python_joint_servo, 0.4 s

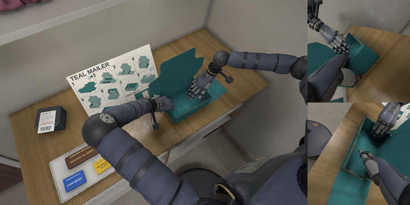R joints 79 37 -93 86 91 -68 -40, 537 -165 65, -2 -38 -93, 5 92 -38, 29, tips 55 104 74, 27 143 97, 4 153 102, -18 145 97, -40 123 85. L joints 98 30 -140 91 4 17 61, 527 86 25, 21 -12 -97, 3 99 -12, 3, tips 17 -48 122, 21 -66 125, 5 -64 124, -12 -62 121, -27 -64 109. Torso joints 758. Base. Camera 145 311 870, 47 -19 -86, -39 -92 -1
right.servo_j([1.373, 0.649, -1.623, 1.499, 1.594, -1.189, -0.695])
right.gripper.move(0.029)
right.move_thumb(0.055, 0.104, 0.074)
right.move_index(0.027, 0.143, 0.097)
right.move_middle(0.004, 0.153, 0.102)
right.move_ring(-0.018, 0.145, 0.097)
right.move_little(-0.040, 0.123, 0.085)
left.servo_j([1.714, 0.524, -2.446, 1.593, 0.068, 0.292, 1.063])
left.gripper.move(0.003)
left.move_thumb(0.017, -0.048, 0.122)
left.move_index(0.021, -0.066, 0.125)
left.move_middle(0.005, -0.064, 0.124)
left.move_ring(-0.012, -0.062, 0.121)
left.move_little(-0.027, -0.064, 0.109)
torso.move(0.758)
base.move(0.000, 0.000, 0.000)

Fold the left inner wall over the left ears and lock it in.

right.servo_j([1.312, 0.622, -1.656, 1.443, 1.567, -1.115, -0.724])
right.move_thumb(0.056, 0.105, 0.074)
right.move_middle(0.004, 0.154, 0.102)
right.move_ring(-0.018, 0.145, 0.098)
left.servo_j([1.709, 0.522, -2.444, 1.587, 0.067, 0.295, 1.061])
left.gripper.move(0.000)
left.move_thumb(0.016, -0.074, 0.106)
left.move_index(0.020, -0.046, 0.117)
left.move_middle(0.004, -0.057, 0.121)
left.move_ring(-0.012, -0.059, 0.120)
left.move_little(-0.027, -0.063, 0.109)
torso.move(0.759)
